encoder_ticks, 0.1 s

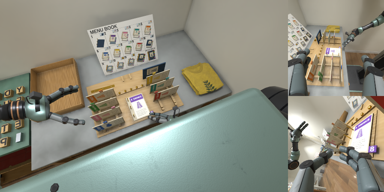R joints -38 16 95 122 -56 22, 287 -138 99, 58 81 -11, 36 -38 -85, 16, tips 0 -17 145, 12 17 147, -12 16 146. L joints -2 37 122 96 -85 30, 380 144 317, 0 -87 -50, -100 0 0, 126, tips 0 75 145, 12 -74 147, -12 -74 147. Torso joints 836. Base. Camera 109 -23 777, 41 -16 -90, -37 -93 0
1616,2228,3123,3437,1414,2299,16,0,-17,145,12,17,147,-12,16,146,2029,2474,3434,3140,1077,2390,126,0,75,145,12,-74,147,-12,-74,147,836,0,0,2048

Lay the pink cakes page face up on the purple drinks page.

1677,2217,3133,3321,1342,2251,17,0,-17,145,12,17,147,-12,16,146,2030,2473,3433,3139,1076,2390,126,0,75,145,12,-74,147,-12,-74,147,836,0,0,2048
